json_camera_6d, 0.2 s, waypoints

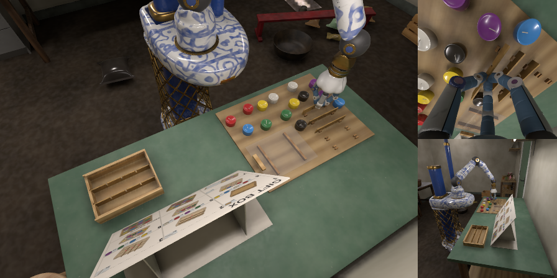R 399 -129 875, 0 54 84, 49 74 -47, 0, tips 0 -9 146, 5 4 145, -5 4 146. Base. Camera 1511, 0 -52 -85
{"arm": {"position": [0.399, -0.129, 0.875], "rotation": [0.874, -0.409, 0.265, 0.487, 0.739, -0.467], "gripper": 0.000, "thumb": [0.000, -0.009, 0.146], "index": [0.005, 0.004, 0.145], "middle": [-0.005, 0.004, 0.146]}, "base": [0.000, 0.000, 0.000]}

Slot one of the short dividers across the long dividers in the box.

{"arm": {"position": [0.371, -0.129, 0.852], "rotation": [0.837, -0.459, 0.296, 0.546, 0.708, -0.448], "gripper": 0.029, "thumb": [0.000, 0.016, 0.129], "index": [-0.022, -0.013, 0.120], "middle": [0.023, -0.013, 0.119]}, "base": [0.000, 0.000, 0.000]}
